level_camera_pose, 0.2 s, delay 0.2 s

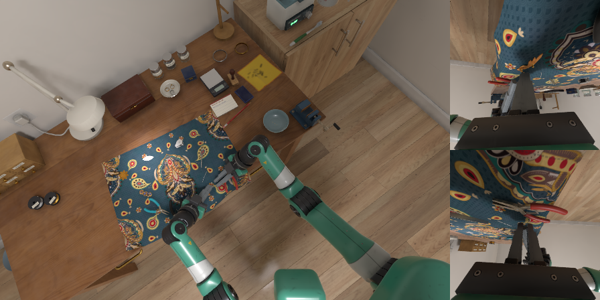R -117 924 172, -64 68 -36, 49 0 -87, 8. L -155 929 148, 31 68 66, -90 0 43, 0. Base. Camera 1697, -9 95 31, 100 10 0
R471731293436568464549500413008 L461732287531568566410500543000 B500500500

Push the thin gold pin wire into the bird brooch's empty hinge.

R471732293437568464550500413009 L461733287
